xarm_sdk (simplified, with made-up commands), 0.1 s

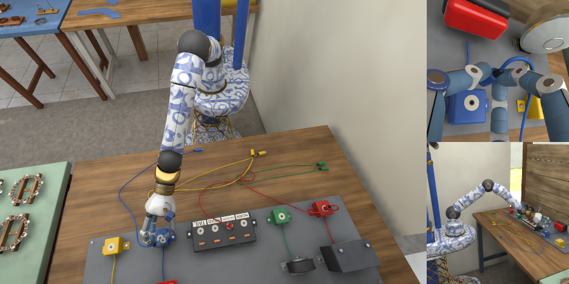R 777 -219 119, 83 -27 -49, -25 -96 10, 6, tips 0 -16 146, 5 6 143, -6 6 145. Base. Camera 836 -33 764, -52 2 -85, 7 100 -2
arm.set_servo_cartesian([776.9, -219.2, 119.4, 168.5, -60.1, -4.5])
arm.set_gripper_position(35)
arm.move_thumb(0.0, -16.4, 145.8)
arm.move_index(4.5, 5.7, 142.7)
arm.move_middle(-6.4, 6.3, 145.2)
base.move(0.0, 0.0, 0.0)

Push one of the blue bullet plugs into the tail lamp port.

arm.set_servo_cartesian([774.7, -219.8, 117.9, 168.6, -60.0, -4.6])
arm.set_gripper_position(91)
arm.move_thumb(0.0, 7.3, 132.1)
arm.move_index(-15.6, -9.3, 125.5)
arm.move_middle(18.8, -10.8, 123.9)
base.move(0.0, 0.1, 0.0)
